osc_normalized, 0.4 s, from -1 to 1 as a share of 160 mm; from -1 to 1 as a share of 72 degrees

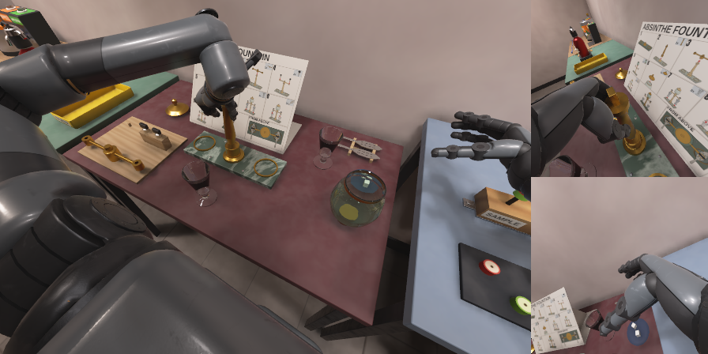R 579 -96 270, 22 91 -34, 97 -21 7, 96, tips 17 -13 122, 29 106 124, 6 107 125, -18 107 121. L 492 409 190, 36 1 -93, -3 -100 -2, 34, tips 17 -21 123, 26 -71 124, 6 -72 125, -13 -41 66. Camera 115 41 541, 53 33 -78, 53 -85 0

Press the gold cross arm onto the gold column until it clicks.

[0.000, 0.000, 0.000, 0.000, 0.000, 0.000, -1.00, 0.000, 0.000, 0.000, 0.000, 0.000, 0.000, 0.000, 0.000, 0.000, 0.000, 0.000, 0.000, -0.215, -0.039, 0.137, 0.000, 0.000, 0.008, 0.30, 0.000, 0.000, 0.000, 0.000, 0.000, 0.000, 0.000, 0.000, 0.000, 0.000, 0.000, 0.000]
